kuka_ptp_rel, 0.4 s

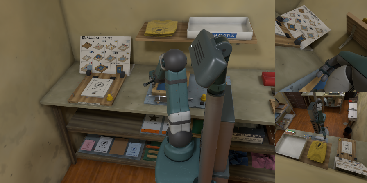R joints 68 9 128 -15 0, 273 -492 129, 13 -33 -94, 35 -87 35, 30, tips 15 24 124, 21 69 126, 4 70 126. Torso joints 505. Base. Camera -2 822 1004, 23 -79 -57, -97 -23 -7

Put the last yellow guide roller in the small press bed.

PTP_REL {A1 -0.08, A2 0.05, A3 -0.04, A4 0.00, A5 0.01}
GRIP(30.4)
SET_base({forward -124.7, left -0.1, turn_left 0.06})
